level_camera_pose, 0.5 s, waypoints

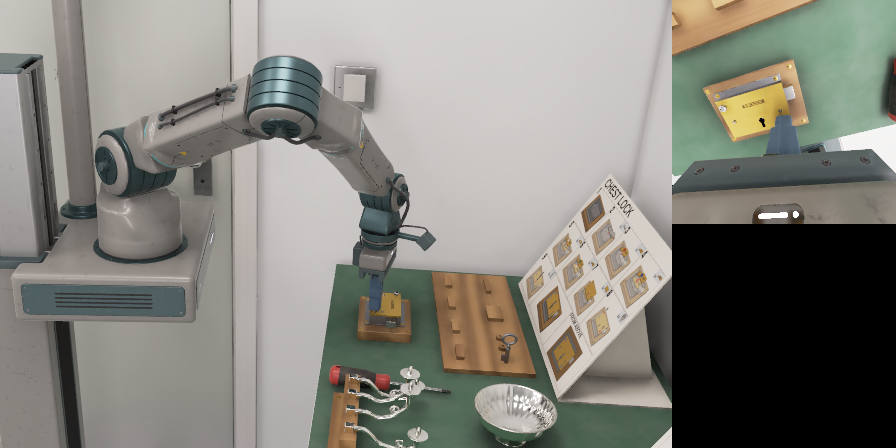R 104 717 1325, 0 100 0, -27 0 -96, 0. Base. Camera 779, 2 39 92, 100 -4 0
R526679581500600500473500404000 B500500500

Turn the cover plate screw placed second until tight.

R526681581500600500417500444000
